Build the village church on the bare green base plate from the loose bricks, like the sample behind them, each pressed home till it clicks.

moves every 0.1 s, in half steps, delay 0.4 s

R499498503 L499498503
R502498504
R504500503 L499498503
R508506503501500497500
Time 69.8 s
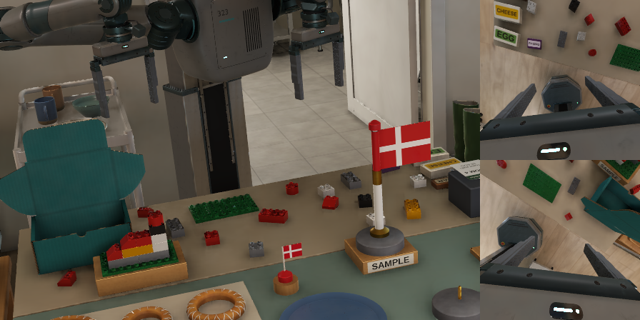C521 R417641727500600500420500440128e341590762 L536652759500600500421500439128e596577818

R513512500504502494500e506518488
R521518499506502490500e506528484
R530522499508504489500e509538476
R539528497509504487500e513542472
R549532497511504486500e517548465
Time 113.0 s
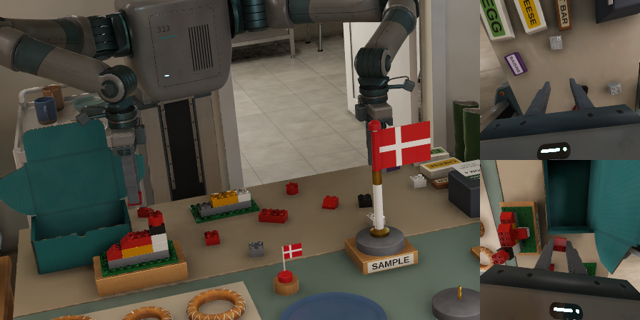C521 R425676668500600499491501600031e349582698 L568691715500600500517500401051e594606794

R582560598499484498500 L527518505
R561566591499488498500
R538560571
R521546550
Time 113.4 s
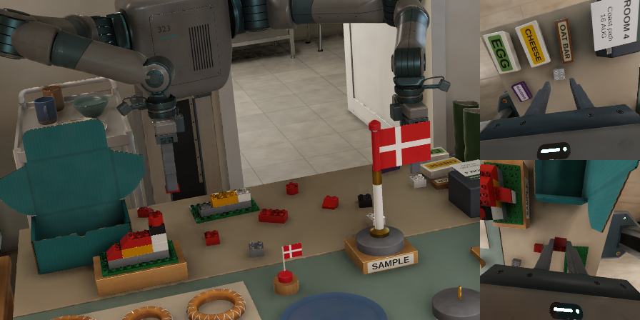C521 R445677682499600500481500598031e366580693 L588694717499600500515500401051e597608801

R509528529
R502516514
hold
hold
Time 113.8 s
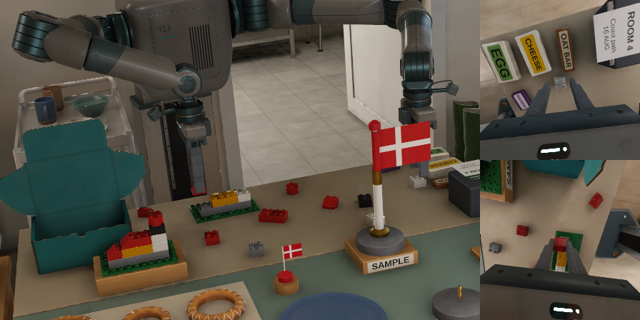C521 R456686695499600499475500597031e379583691 L592697718500600500515500401051e597610801

hold
R498498501
hold
hold
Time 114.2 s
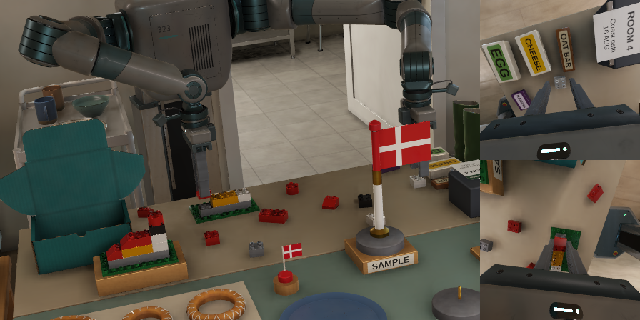C521 R458691700500600500474500597031e382586690 L592697718500600500515500401051e597610801

hold
L496498502
R496500500 L494498501
hold
R494500501
L496496500
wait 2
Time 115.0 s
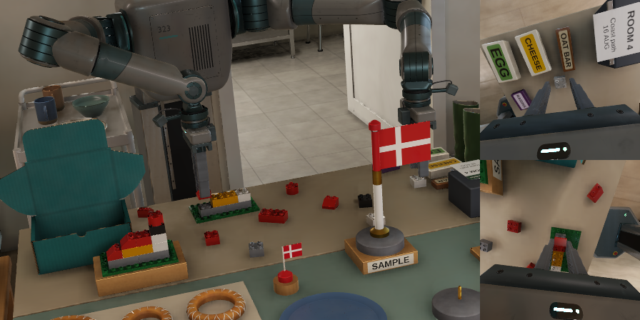C521 R458691700500600500474500597031e382586690 L591697718500600500515500401051e597610801

R498498501
R498500501
R498512501
R501528502
R501532502500502500500 L498498501
R503526501
